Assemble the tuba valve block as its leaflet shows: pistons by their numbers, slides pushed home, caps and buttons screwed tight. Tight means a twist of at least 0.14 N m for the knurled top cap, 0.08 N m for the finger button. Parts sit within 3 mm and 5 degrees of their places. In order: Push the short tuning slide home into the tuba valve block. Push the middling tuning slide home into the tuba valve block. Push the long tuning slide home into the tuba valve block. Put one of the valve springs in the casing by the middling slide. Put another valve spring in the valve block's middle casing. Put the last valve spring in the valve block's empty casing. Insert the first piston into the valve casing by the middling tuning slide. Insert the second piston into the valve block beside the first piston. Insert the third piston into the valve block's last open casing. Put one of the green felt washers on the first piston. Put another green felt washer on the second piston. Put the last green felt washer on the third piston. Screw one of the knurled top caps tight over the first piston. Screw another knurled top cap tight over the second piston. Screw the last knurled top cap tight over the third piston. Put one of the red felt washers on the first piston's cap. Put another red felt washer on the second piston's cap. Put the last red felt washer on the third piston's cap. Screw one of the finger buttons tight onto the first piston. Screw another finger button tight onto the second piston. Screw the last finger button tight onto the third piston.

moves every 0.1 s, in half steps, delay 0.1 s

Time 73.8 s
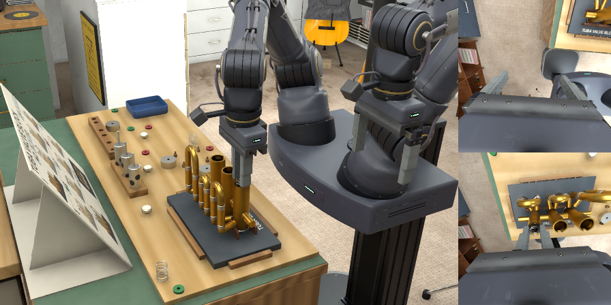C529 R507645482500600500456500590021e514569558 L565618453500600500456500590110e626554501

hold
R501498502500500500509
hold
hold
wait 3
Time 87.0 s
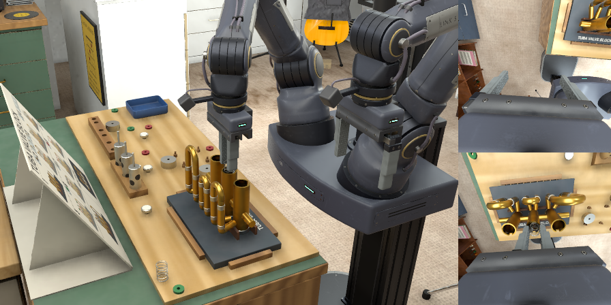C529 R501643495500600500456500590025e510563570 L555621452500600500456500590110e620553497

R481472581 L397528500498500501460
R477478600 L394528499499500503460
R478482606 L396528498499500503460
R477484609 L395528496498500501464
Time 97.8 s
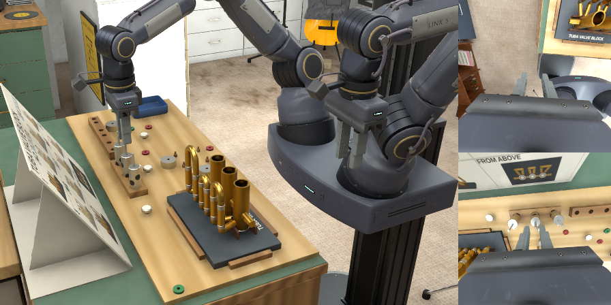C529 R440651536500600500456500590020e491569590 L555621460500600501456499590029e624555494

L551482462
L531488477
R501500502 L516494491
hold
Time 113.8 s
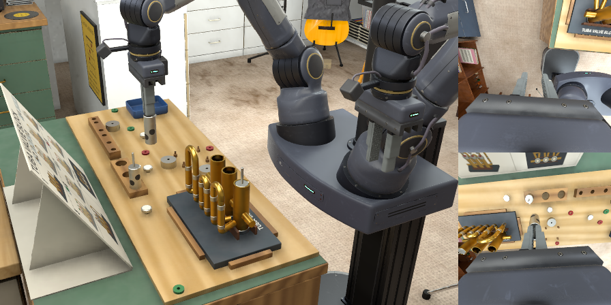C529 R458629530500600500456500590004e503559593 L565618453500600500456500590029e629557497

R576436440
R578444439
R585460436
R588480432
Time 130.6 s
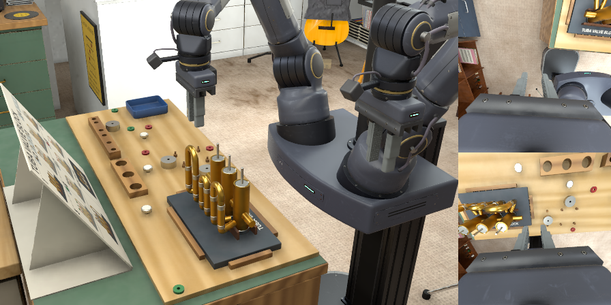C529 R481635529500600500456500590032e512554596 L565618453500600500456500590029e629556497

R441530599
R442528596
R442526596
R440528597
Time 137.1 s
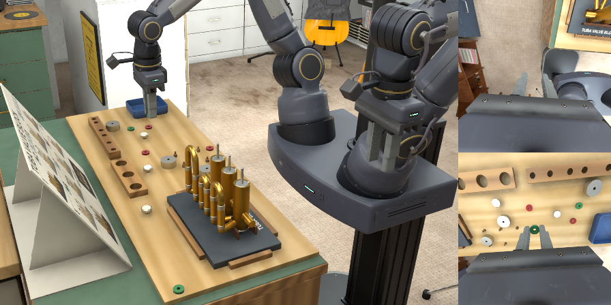C529 R451653573500600500456500590019e507557614 L565618453500600500456500590029e629557497

R558470408
R558470408
R558470408
R557470411
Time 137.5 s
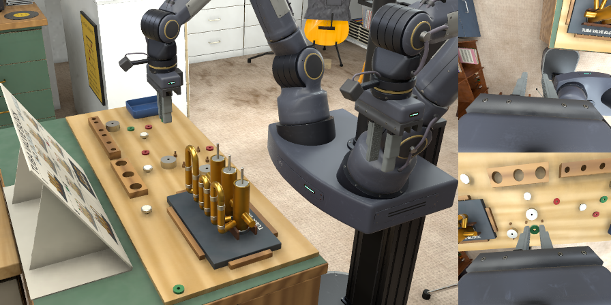C529 R463647554500600501456499590019e509555609 L565618453500600500456500590029e629557497

R558470408
R556470409
R557470411
R557472411
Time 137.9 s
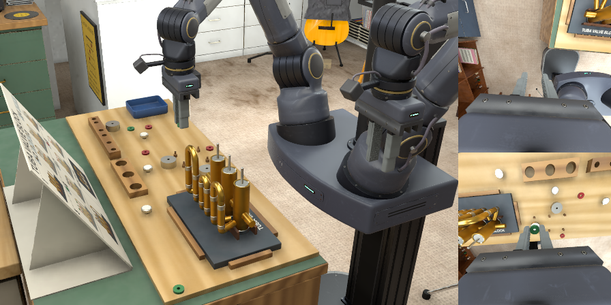C529 R475640535500600501456500590019e510555600 L565618453500600500456500590029e629557497

R558472410
R557472411
R558474408
R558480410
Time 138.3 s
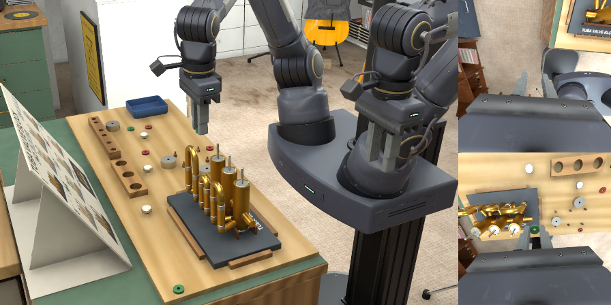C529 R486635515500600501456499590019e511556588 L565618453500600500456500590029e629557497

R559486408
R556490409
R558492408
R554498419
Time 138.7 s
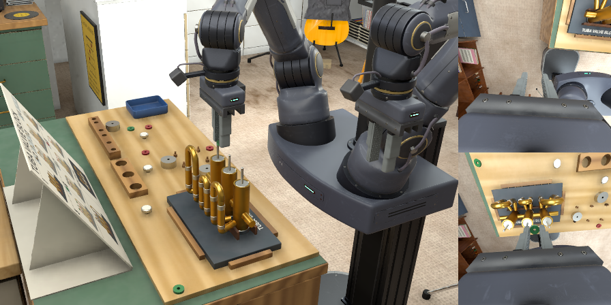C529 R498632496500600501456499590019e514560573 L565618453500600500456500590029e629557497

R548506430
R532514453
R518518472
R507512490
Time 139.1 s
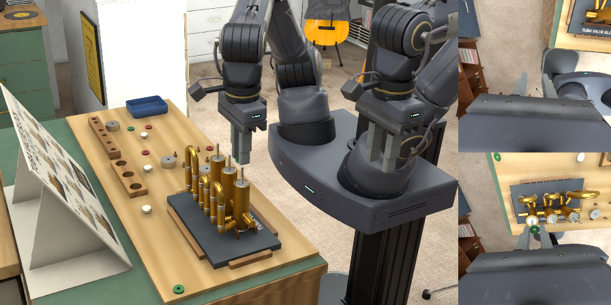C529 R507634482500600501456499590019e518565560 L565618453500600500456500590029e629557497

hold
hold
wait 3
R500500504
R499500507
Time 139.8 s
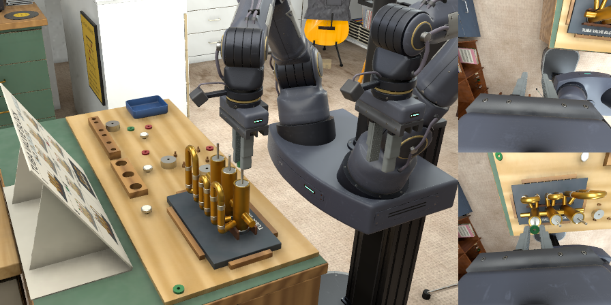C529 R507635481500600500456500590019e518566558 L565618453500600500456500590029e629557497

hold
hold
hold
hold
R502502499
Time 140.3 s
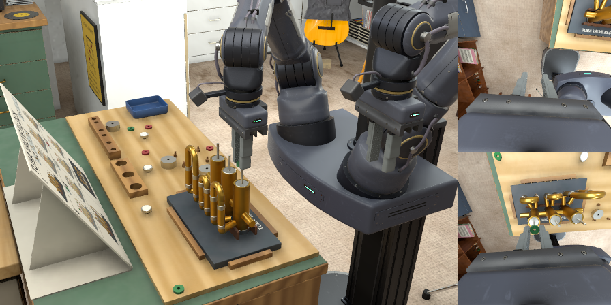C529 R507635482500600500456500590019e518566559 L565618453500600500456500590029e629557497

R502506499
R502506499
R501504502
R502502504
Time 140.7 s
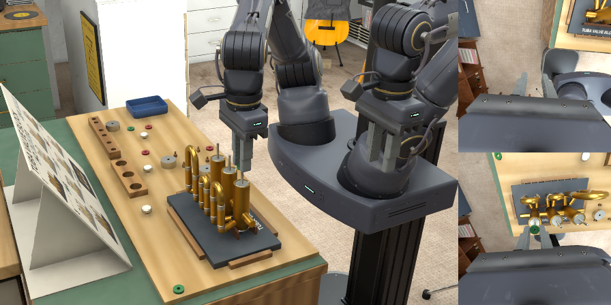C529 R507636481500600500456500590019e518566558 L565618453500600500456500590029e629557497

R501498502
R501498502
hold
hold
hold
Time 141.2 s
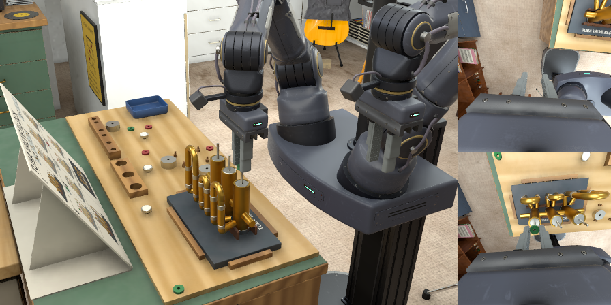C529 R507636481500600500456500590019e518567558 L565618453500600500456500590029e629557497

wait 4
R502496504
R500496504
R500498504
R500502504
R502504504
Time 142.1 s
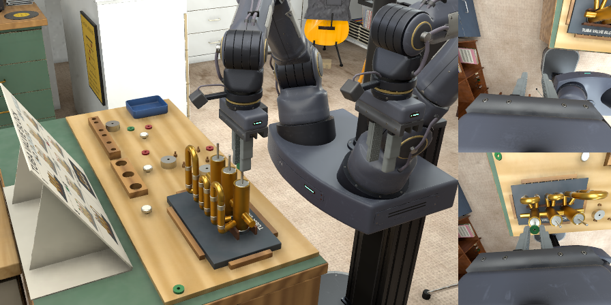C529 R507636481500600500456500590019e518566558 L565618453500600500456500590029e629557497

hold
R501504502
R501504502
R501506502
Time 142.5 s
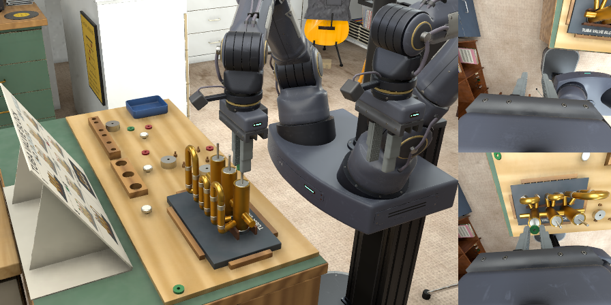C529 R507637481500600500456500590019e518566558 L565618453500600500456500590029e629557497

R502508504
R502510504
R500508504
R499508503
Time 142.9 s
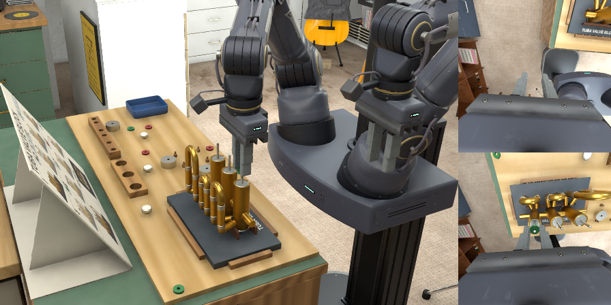C529 R507639482500600500456500590019e518567558 L565618453500600500456500590029e629557497

R501510502
R501510502
R502510504
R502510504
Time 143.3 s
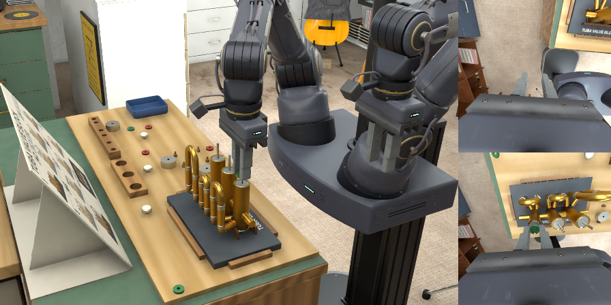C529 R507641481500600500456500590019e517567558 L565618453500600500456500590029e629557497

R502510504
R501510502
R501510502
R499508503
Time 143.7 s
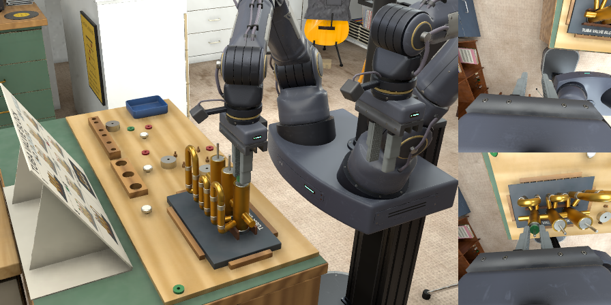C529 R507644481500600500456500590019e517567557 L565618453500600500456500590029e629557497

R500506504
hold
hold
R501498502500500500510
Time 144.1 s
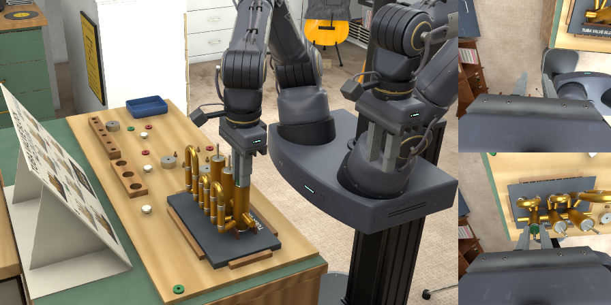C529 R507645482500600500456500590019e517568557 L565618453500600500456500590029e629557497

hold
hold
hold
hold
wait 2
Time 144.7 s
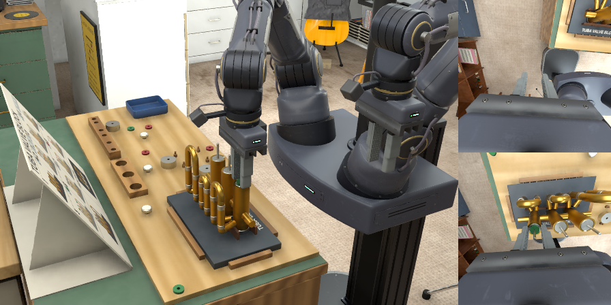C529 R507645482500600500456500590029e517568557 L565618453500600500456500590029e629557497

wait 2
R502484504
R502466504
R499444507
R495434513
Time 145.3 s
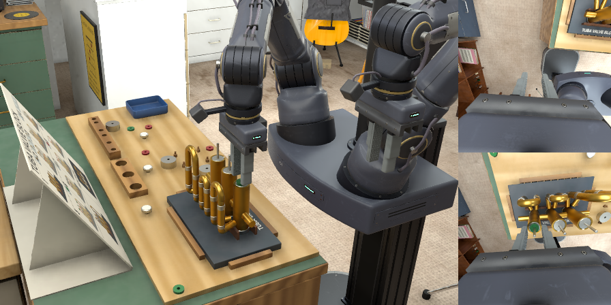C529 R507642482500600500456500590029e517567558 L565618453500600500456500590029e629557497

R483442530
R472464550500500500503
R458486572
R447500587
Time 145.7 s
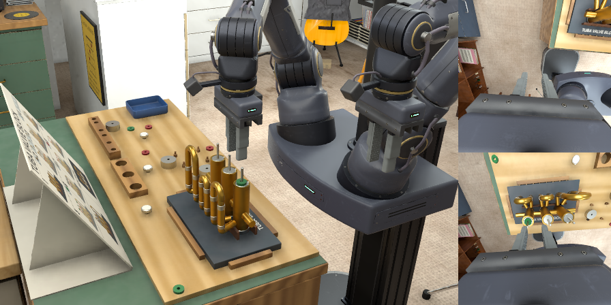C529 R504631487500600500456500590029e517563564 L565618453500600500456500590029e629557497

R440508597
R441510599
R445514597
R444518595
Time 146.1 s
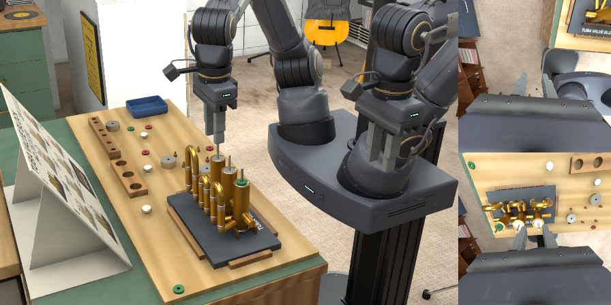C529 R492633506500600500456500590032e513557579 L565618453500600500456500590029e629557497

R444526595
R444532595
R445534593
R445534593
